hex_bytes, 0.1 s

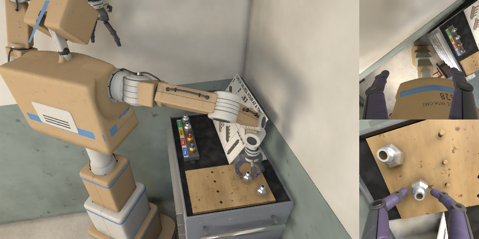R 256 899 703, 0 100 0, -99 0 16, 48, tips 0 -32 146, 0 32 147. L -365 406 1099, 0 100 0, 91 0 -42, 126, tips 0 75 146, 0 -74 147. Base. Camera 941, -4 63 78, 100 6 0

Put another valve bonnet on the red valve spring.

81580381F800800800A568008527FF8007B4800800800800800800800000800800800800800800800800800
